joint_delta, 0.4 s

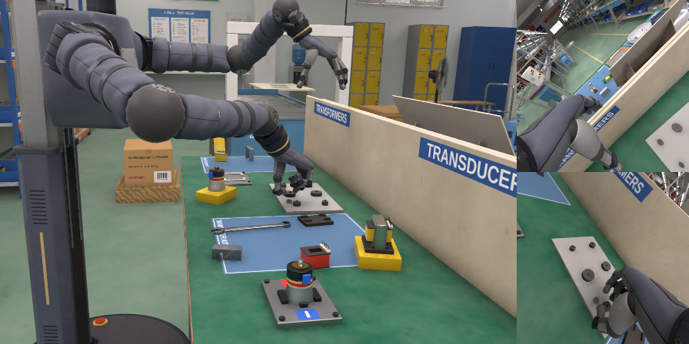R joints 66 48 -83 108 54 -50 28, 530 -126 27, 0 0 -100, 79 62 0, 12, tips 17 28 106, 17 66 108, 6 43 74, -10 40 66, -22 39 59. L joints 86 25 -62 92 53 -97 55, 616 89 284, 0 0 -100, -100 0 0, 96, tips 15 12 123, 21 -106 124, 4 -106 125, -13 -107 122, -28 -104 102. Torso joints 656. Base. Camera 464 -1218 358, -1 97 -24, 100 2 2

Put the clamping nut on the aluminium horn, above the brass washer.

R474490495484467517515498t500500500i500498500m499500500r500501500l501500500 B500500500
